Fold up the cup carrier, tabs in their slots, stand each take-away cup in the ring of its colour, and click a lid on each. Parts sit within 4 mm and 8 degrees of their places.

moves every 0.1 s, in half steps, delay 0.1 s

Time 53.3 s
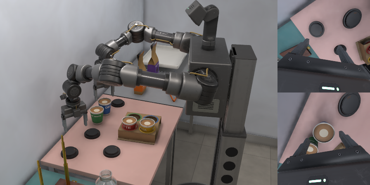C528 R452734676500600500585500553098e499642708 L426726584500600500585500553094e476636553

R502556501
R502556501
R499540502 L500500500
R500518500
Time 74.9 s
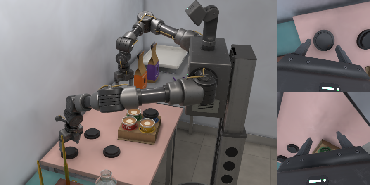C528 R479727687501600499585500553082e513633731 L416750579478596520568500573084e476655532

R444496563
R458496546
R479498522
hold
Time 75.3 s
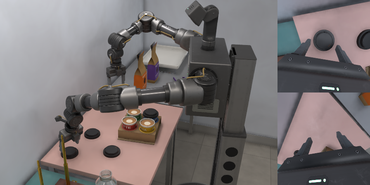C528 R468726699500600500585500553082e514634733 L416750579479596520568500573084e476655532

hold
hold
R500500500
L498512503500500500496
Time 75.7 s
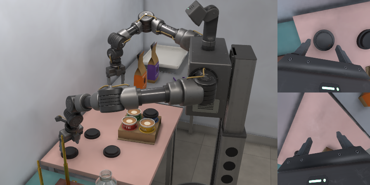C528 R468726699500600500585500553082e514634733 L416750578479596520568500573084e476656532

L493536510
L491544513
L495536511
L495520507
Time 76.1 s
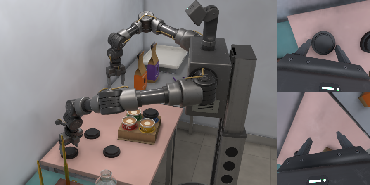C528 R468726699500600500585500553082e514634733 L415757580479596520568500573080e476660535

hold
hold
L501498498502500501491
hold
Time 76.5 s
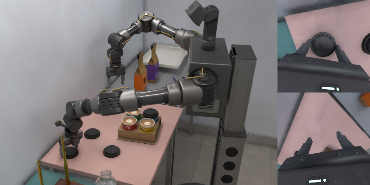C528 R468726699500600500585500553082e514634733 L415759581479596520568500573080e476662537

L500500500
hold
hold
hold
L508474503500498500500
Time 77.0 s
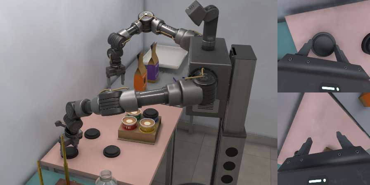C528 R468726699500600500585500553082e514634733 L415758581478595521568500573072e476662536

L520450507500494500500
L546444518500484500500
L572454526498476499500
L586460534498470499500
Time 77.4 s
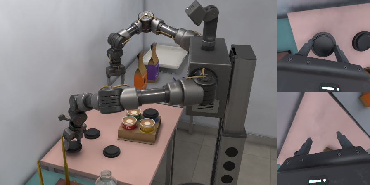C528 R468726699500600500585500553082e514634733 L422749584477595518561500579072e476656532

Re500498500 L590468536500468500500e500474493
L593468538500468500500
L595468535500468497500
L595468535500468497500
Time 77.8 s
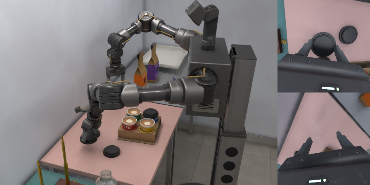C528 R468726699500600500585500553082e514633733 L441742591473595512541500591072e477650529

L594470537500468500500
L593470538500468500500e494460567
L596470538500466497500e498442587
L597470536500466497500e507426605
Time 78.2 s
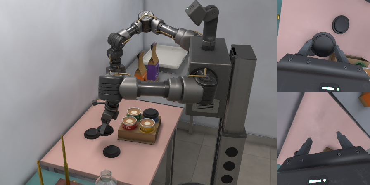C528 R468726699500600500585500553082e514633733 L461735599470595506519499598072e475645538

L598474537498466499500e516422616
L598482537498466499500e524438622
L600488539498466499500e533448626
L601492537498466499500e539460622
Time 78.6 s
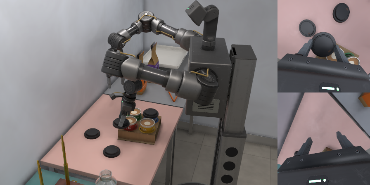C528 R468726699500600500585500553082e514633733 L485729608470595498490499600072e480627569

L600492536498466499500e543478613
L600492536500464497500e545490603
L598492537500464497500
L598494537500466500500
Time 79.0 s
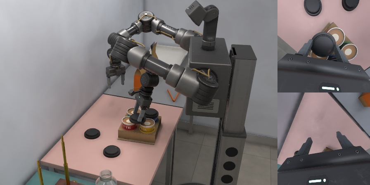C528 R468726699500600500585500553082e514633733 L506728616472596490465500594072e490624592

L595494535500468500500e547516582
L574496527500474497500e523538551
L546498515500484497500e498552520
L519498504501492498500e492538504
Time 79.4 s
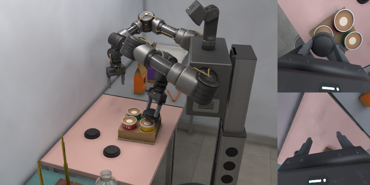C528 R468726699500600500585500553082e514633733 L522727622475596485449500586072e496628603

L504500501e494518501
L500500500e497506500
hold
hold
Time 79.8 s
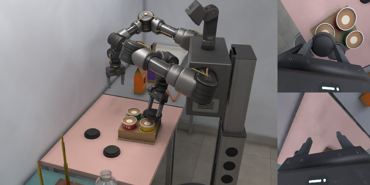C528 R468726699500600500585500553082e514633733 L523727622476596485447500585072e495633604

hold
hold
hold
L487510491499500502500e499488494
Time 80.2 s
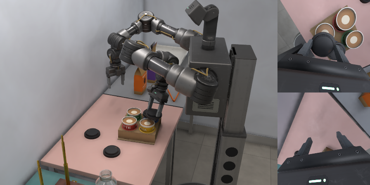C528 R468726699500600500585500553082e514633733 L523727622476596485447500585072e495633604

L471522482e495482487
L460526477e491480479
L460524477e489482478
L476522486
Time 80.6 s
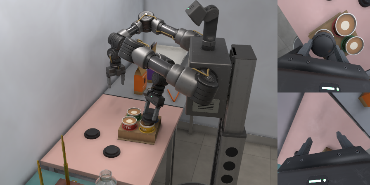C528 R468726699500600500585500553082e514633733 L516731619475595484447500585072e495630602

L492520497
L500520500
L503520500
L500520500
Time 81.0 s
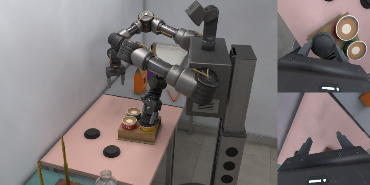C528 R468726699500600500585500553082e514634733 L514736617475596484447500585072e493632601

L500518500
L500518500
hold
hold
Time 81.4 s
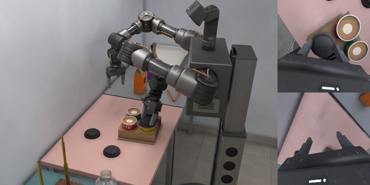C528 R468726699500600500585500553082e514634733 L514737617474595484447500585073e493634601

L502508501
L502502501501500498509
L502500501
hold
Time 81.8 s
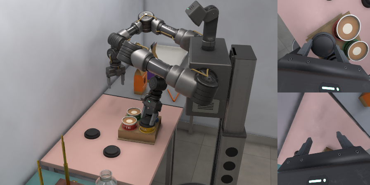C528 R468726699500600500585500553082e514634733 L514737617475596484447500585082e493634601

hold
L498496499
L493476495
L485456487501500498500
L461462468505500493503
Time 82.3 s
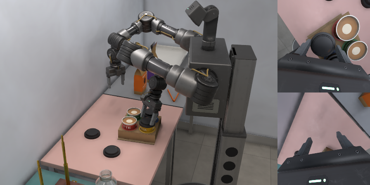C528 R468726699500600500585500553082e514634733 L513733617475596485447500585082e492629597

L438482452507500490500
L422498440506500487500
L417506437508500486500e451502361
L419514438509500487500
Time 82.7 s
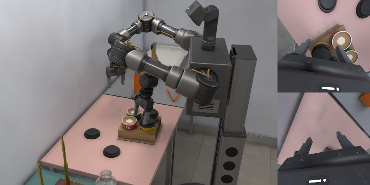C528 R468726699500600500585500553082e514634733 L502730608481598488447500585085e483627579

L422524440508500489500
L427540444508500489500
L429552445507500490500
L432562447507500490500
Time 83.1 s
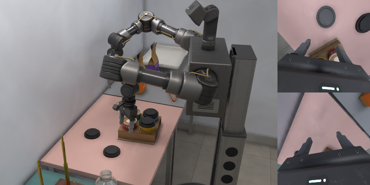C528 R468726699500600500585500553082e514633733 L483737594492600495447500585085e476636545

L437560451507500490500
L450548460505500493500
L464534472503500495500e501520474
L482518487
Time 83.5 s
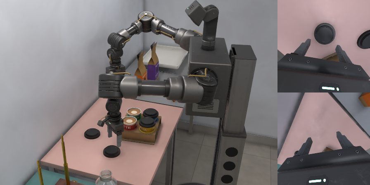C528 R468726699500600500585500553082e514633733 L471748584499600499447500585085e476644534

hold
L500500500
hold
hold
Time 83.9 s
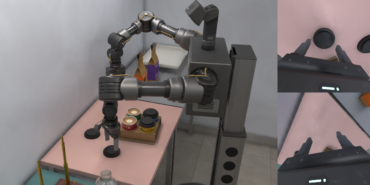C528 R468726699500600500585500553082e514633733 L469750583500600500447500585085e476644534

L500524503500500500495
L500546503
L499546502
L499530502
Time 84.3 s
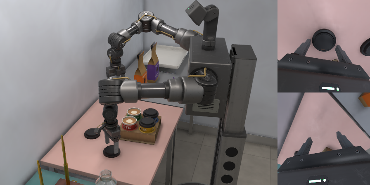C528 R468726699500600500585500553082e514633733 L469756583500600499447500585080e476648535

L500514500
hold
hold
L502498501500500500491
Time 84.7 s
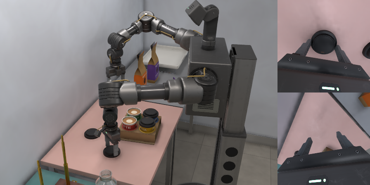C528 R468726699500600500585500553082e514633733 L469759583500600499447500585080e476652536

L499500502
hold
hold
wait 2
L505472503
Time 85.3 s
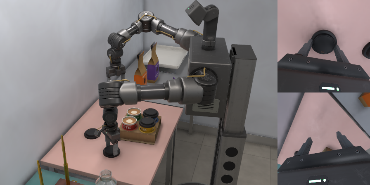C528 R468726699500600500585500553082e514633733 L469759583500600499447500585072e476652536

L509444511
L518428530
L529426545e501446530
L536426557e502446543
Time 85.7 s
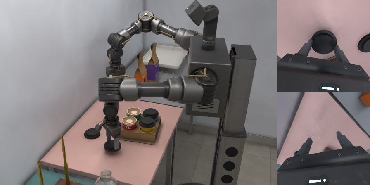C528 R468726699500600500585500553082e514633733 L471749586499600500447500585072e476645537

L540430562e504448549
L542440566e505456555
L545450568e506464561
L549464576501498498500e508476572
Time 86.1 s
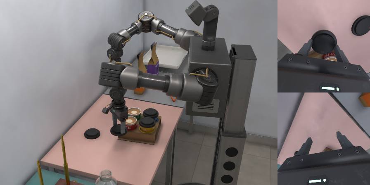C528 R468726699500600500585500553082e514634733 L479734599499600500447500585072e477634547

L550476582
L552486583
L550490579
L539494559
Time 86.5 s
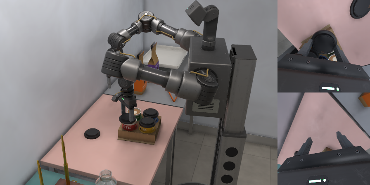C528 R468726699500600500585500553082e514633733 L491728619500600500446500584072e480630568

L525496537
L512500518
L504500505
hold
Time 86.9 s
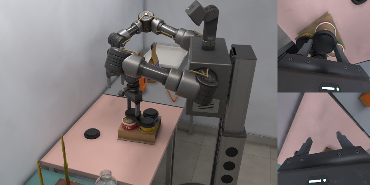C528 R468726699500600500585500553082e514633733 L496727626500600500446500584072e481631574

hold
hold
hold
hold
L490510493
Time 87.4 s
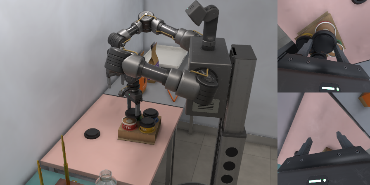C528 R468726699500600500585500553082e514633733 L496727626500600500446500584072e481631574

L479520488
L476524486
L478524487
L486524492
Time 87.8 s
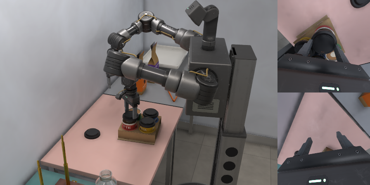C528 R468726699500600500585500553082e514633733 L492732624500600500446500584072e480633571

L497522498
L502520501
L502520501e500510507
L500520500
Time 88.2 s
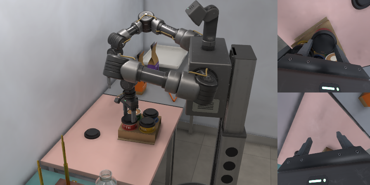C528 R468726699500600500585500553082e514633733 L491736623500600500446500584072e479637571

L500520500
L500520500
L500518500500500500497
hold
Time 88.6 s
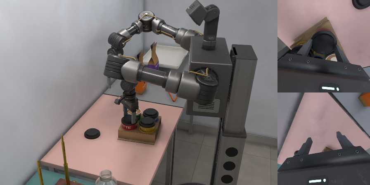C528 R469725699500600500585500553082e514633733 L491738623499600500447500585073e479638572

hold
R497500500
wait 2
L500508500
L500502500500500500509
L500500500
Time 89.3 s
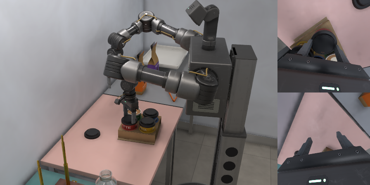C528 R468726699500600500585500553082e514633733 L491738623500600500447500585073e479638572

hold
hold
L498496499
L494476498
L483458500
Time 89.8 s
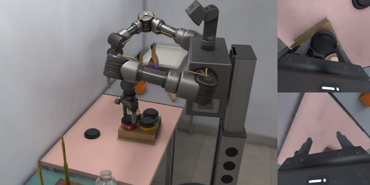C528 R468726699500600500585500553082e514633733 L491737623500600500447500585082e479638572

L457462499500500500503
L431478498
L412494497
L402504497e500500497
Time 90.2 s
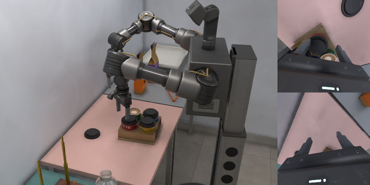C528 R468726699500600500585500553082e514633733 L480730623500600500447500585085e479633569

L402516497e500510507
L409528497e500522517
L416544497e498542523
L419556497e499554529
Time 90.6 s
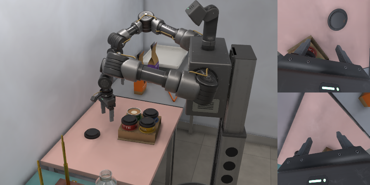C528 R468726699500600500585500553082e514633733 L459734622500600500447500585085e479635570

L421562498e504560537
L425560499e507570542
L441548500e508566540
L461534500e509552533
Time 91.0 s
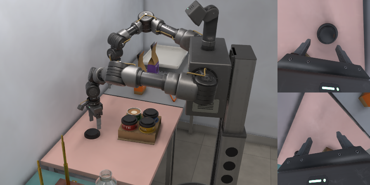C528 R468726699500600500585500553082e514633733 L441748622500600500447500585085e480652580

L481520499
hold
hold
hold
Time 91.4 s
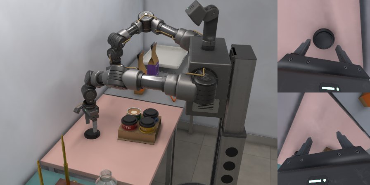C528 R468726699500600500585500553082e514633733 L439750622500600500447500585085e481656583

hold
L502524501500502500495
L500546503
L502546501
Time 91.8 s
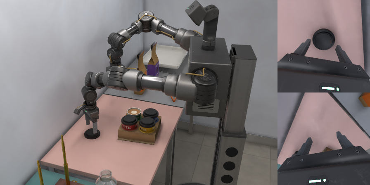C528 R468726699500600500585500553082e514633733 L439754622500600500447500585085e481657583

L500528500e507534507
L500514500e504522505
hold
hold
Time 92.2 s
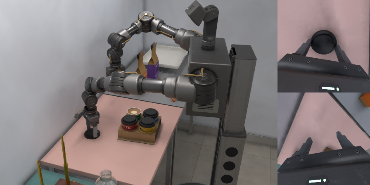C528 R468726699500600500585500553082e514633733 L439759622500600500447500585080e483664585

L500498500500500500491
L500500500
hold
hold
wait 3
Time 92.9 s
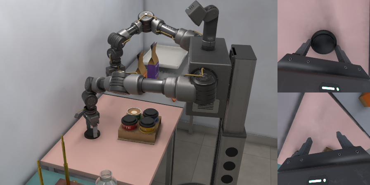C528 R468726699500600500585500553082e514633733 L439759622500600500447500585080e483664585

hold
hold
hold
L508470503
L519440508
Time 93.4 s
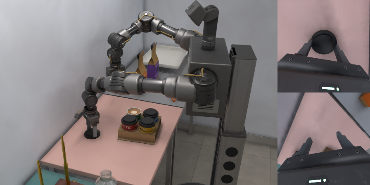C528 R468726699500600500585500553082e514634733 L440757622500600500447500585072e482662584

L540428516
L563432525
L576434531
L581436535
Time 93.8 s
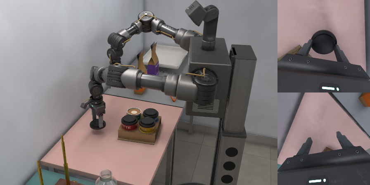C528 R468726699500600500585500553082e514634733 L449744626499600500447500585072e480652579

L582438536e502448497
L584440537e509442511
L587454537e512454518
L593470538e513472524
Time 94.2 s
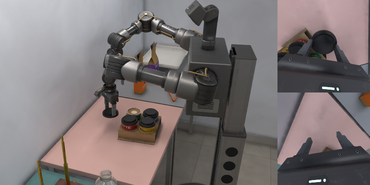C528 R468726699500600500585500553082e514633733 L467730634499600500447499585072e480641578

L598486542e514486529
L599494543e522480545
L598498542e526480550
L594498540501498498500
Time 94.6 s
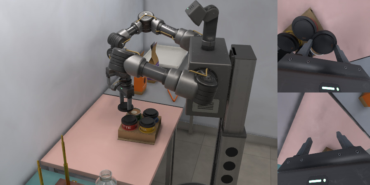C528 R468726699500600500585500553082e514633733 L490728644499600500447500585072e485635588

L574500530
L548500519
L523500509
hold
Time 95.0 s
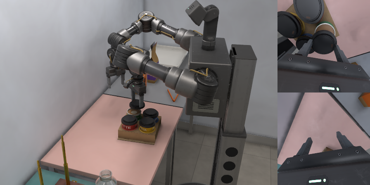C528 R468726699500600500585500553082e514633733 L502727649500600500446499584072e488635593

hold
hold
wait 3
L489510495
L479520488
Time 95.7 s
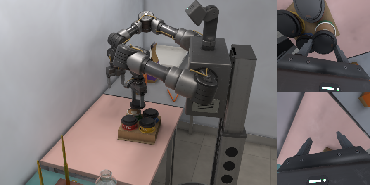C528 R468726699500600500585500553082e514633733 L501728649500600501447500585072e488636593

L476524486
L479524485
L487522491
L495520497
